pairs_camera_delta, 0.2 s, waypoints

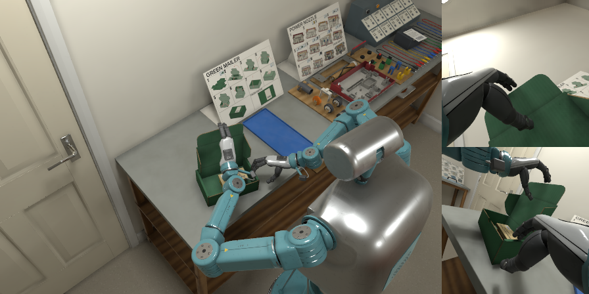R 170 120 1549, -52 66 55, -82 -56 -11, 61, tips 15 9 125, 21 84 125, 5 87 124. L 13 -40 1452, -18 -46 87, 13 87 48, 83, tips 15 2 125, 21 -95 125, 4 -96 125. Base. Camera 1336, 0 -64 -76

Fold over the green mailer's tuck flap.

R: position x=+0 y=+5 z=+7 rotation rx=-0.6 ry=+1.0 rz=-0.6 grip=-1 thumb thumb_x=+0 thumb_y=+0 thumb_z=+0 index index_x=+0 index_y=+0 index_z=+0 middle middle_x=-1 middle_y=-4 middle_z=+1 | L: position x=-7 y=-3 z=+10 rotation rx=-0.2 ry=+0.1 rz=-0.1 grip=-4 thumb thumb_x=+0 thumb_y=-3 thumb_z=+0 index index_x=+0 index_y=+3 index_z=+0 middle middle_x=+0 middle_y=+2 middle_z=+0 | base forward=+0 left=+0 turn_left=+0.0
